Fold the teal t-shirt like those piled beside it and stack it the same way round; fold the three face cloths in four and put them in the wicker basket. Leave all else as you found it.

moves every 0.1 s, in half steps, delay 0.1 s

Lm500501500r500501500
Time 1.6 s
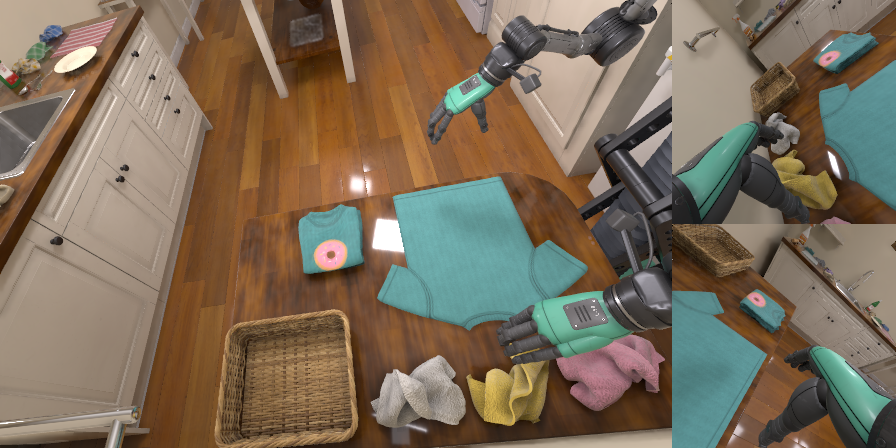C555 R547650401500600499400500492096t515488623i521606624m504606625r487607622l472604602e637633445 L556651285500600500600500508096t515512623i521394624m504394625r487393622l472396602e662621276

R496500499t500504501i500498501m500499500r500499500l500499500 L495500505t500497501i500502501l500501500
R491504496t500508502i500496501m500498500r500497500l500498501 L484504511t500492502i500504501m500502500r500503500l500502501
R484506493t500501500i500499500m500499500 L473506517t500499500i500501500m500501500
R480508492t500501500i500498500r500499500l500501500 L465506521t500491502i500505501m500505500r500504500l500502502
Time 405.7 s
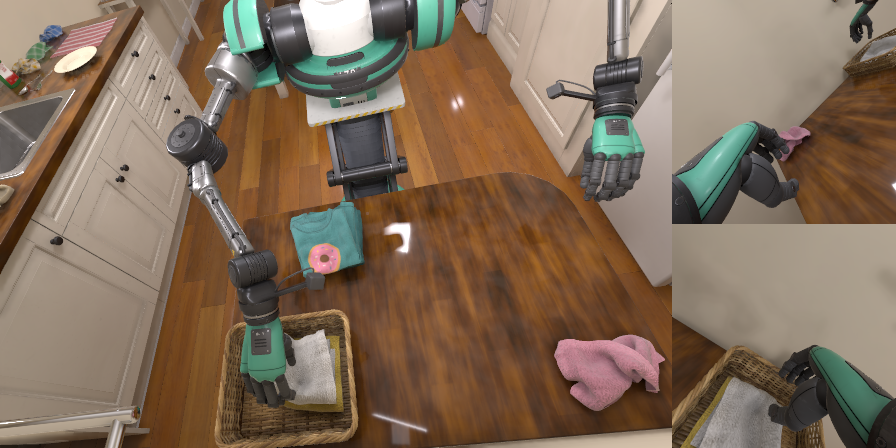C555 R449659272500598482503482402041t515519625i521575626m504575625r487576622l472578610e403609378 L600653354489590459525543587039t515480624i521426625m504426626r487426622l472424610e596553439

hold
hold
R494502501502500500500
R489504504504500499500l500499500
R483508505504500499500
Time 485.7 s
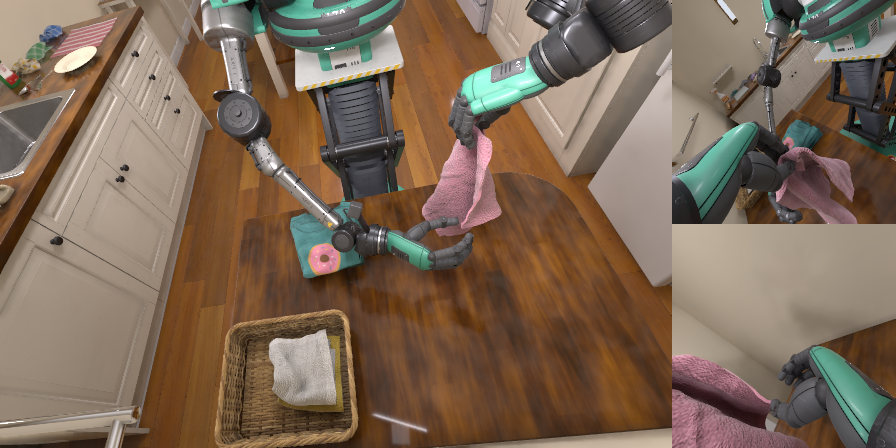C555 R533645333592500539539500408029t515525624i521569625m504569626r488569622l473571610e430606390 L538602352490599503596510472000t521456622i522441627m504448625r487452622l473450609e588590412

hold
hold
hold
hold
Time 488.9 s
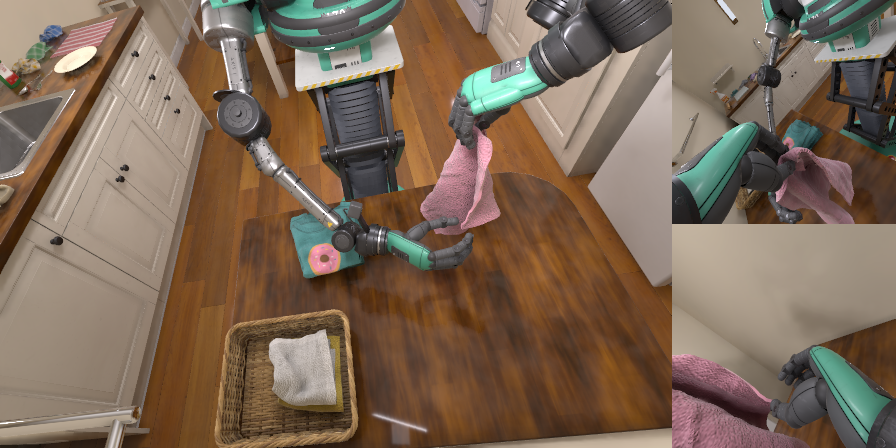C555 R533645333592500539539500408029t515525624i521569625m504569626r488569622l473571610e430606390 L538602352490599503596510472000t521456622i522441627m504448625r487452622l473450609e588590412

hold
hold
hold
R501500504
R502500508m500499499
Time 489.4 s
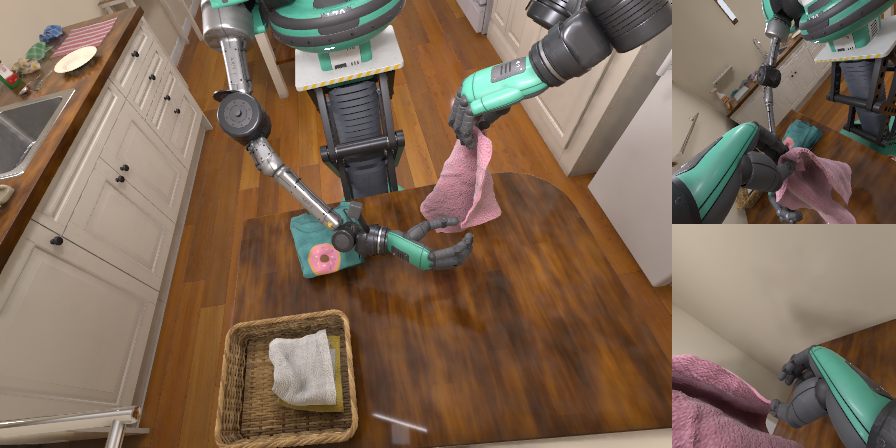C555 R533645333592500539539500408029t515525624i521569625m504569626r488569622l473571610e430606390 L538602352490599503596510472000t521456622i522441627m504448625r487452622l473450609e588590412

R504500509
R506500509
R506502509
R508502509
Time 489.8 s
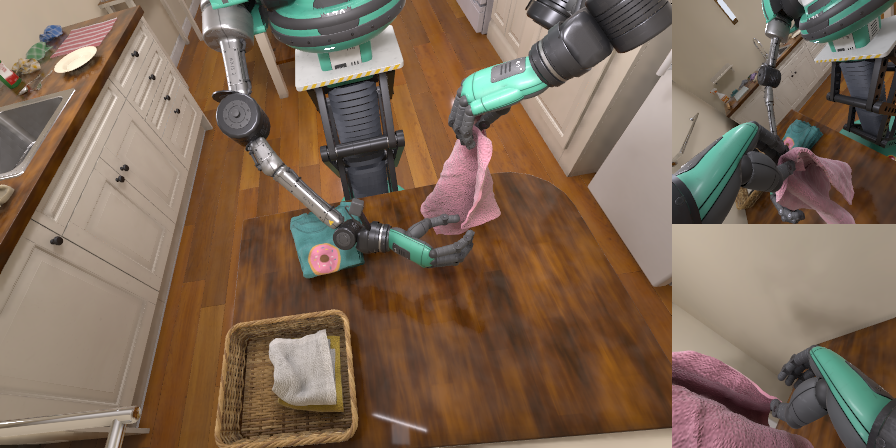C555 R534645334592500539539500408028t515525624i521569625m504568625r488569622l473571610e429607391 L538602352490599503596510472000t521456622i522441627m504448625r487452622l473450609e588590412

R510502510t500504499i500498500m500499500
R510500510500498498500t500501500i500499500r500499500
R510500510t500503500i500499500
R512500508500500500500t500499500l500499500
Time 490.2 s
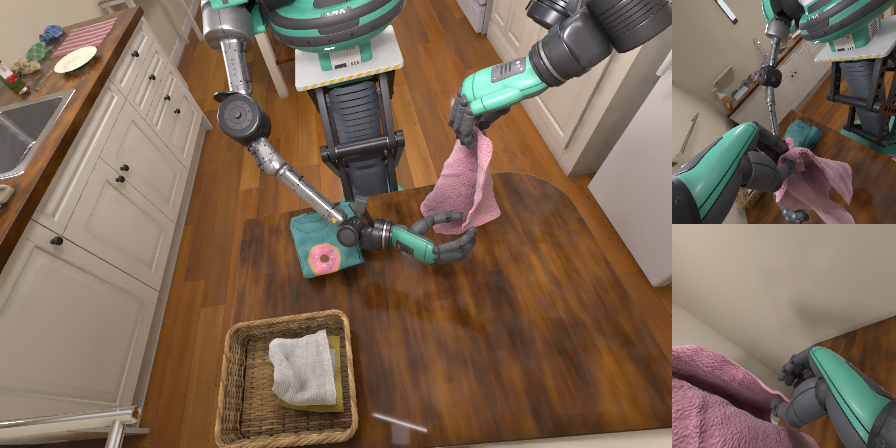C555 R535646336592500539539500408026t515527624i521567625m504568625r488569622l473571610e430608391 L538602352490599503596510472000t521456622i522441627m504448625r487452622l473450609e588590412

R514500508t500502500i500498500
R514500508t500499500i501500500m500501500
R513500506m500500501
R513500506m500501500r500499500
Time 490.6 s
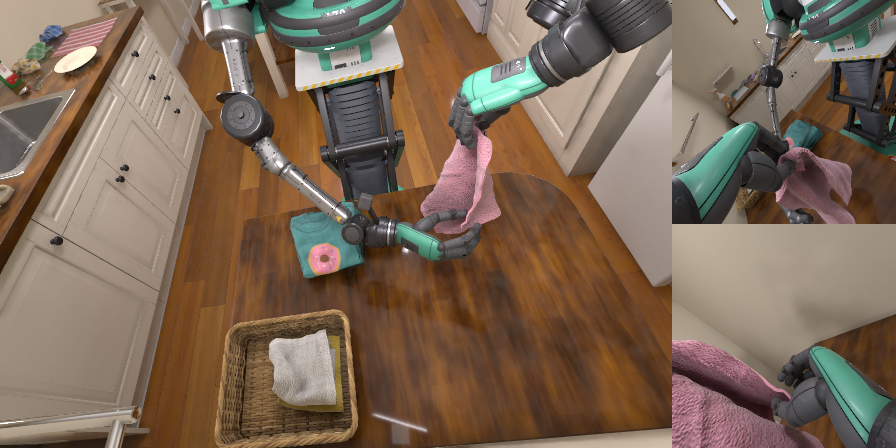C555 R538646338592500539539500408024t515528624i521566625m504568625r488568622l473570610e431608392 L538602352490599503596510472000t521456622i522441627m504448625r487452622l473450609e588590412

R513500504m500499500
R511500504
R511498502
R508498500i499500500
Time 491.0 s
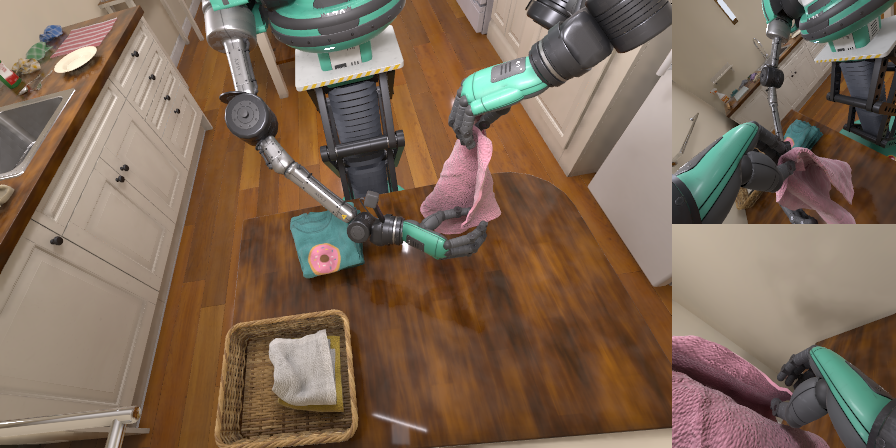C555 R541646339592500539539500408026t515527624i522567625m504567625r488567622l473570610e433609392 L538602352490599503596510472000t521456622i522441627m504448625r487452622l473450609e588590412

hold
hold
hold
hold
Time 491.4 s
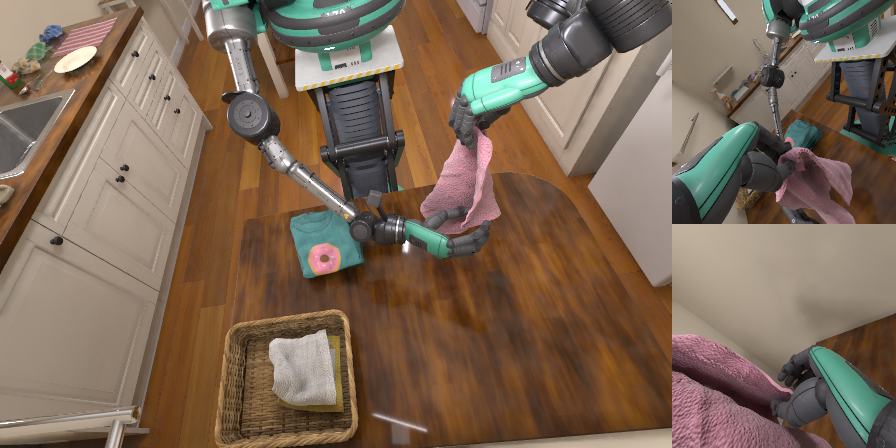C555 R542646339592500539539500408026t515527624i521567625m504567625r488567622l473570610e434609392 L538602352490599503596511472000t521456622i522441627m504448625r487452622l473450609e588590412

hold
hold
Ri500499500r500497500l500497500
Rt501506499i500497500m500499500
R500500502t500501500i500499500m500498500r500498500
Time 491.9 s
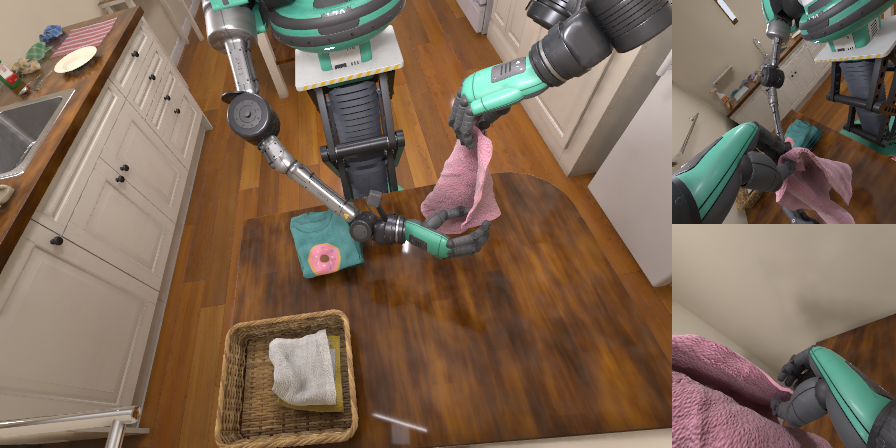C555 R542646339592500539539500408025t515527624i521567625m504567625r488566622l473569610e434609392 L538602352490599503596511472000t521456622i522441627m504448625r487452622l473450609e588590412

Rt500504500i500498500m500499500
Rt501512497i500493498m500496499
Rt500499500i500499500m499500500
Rt500507498i500496499m500497499r500495500l500495500
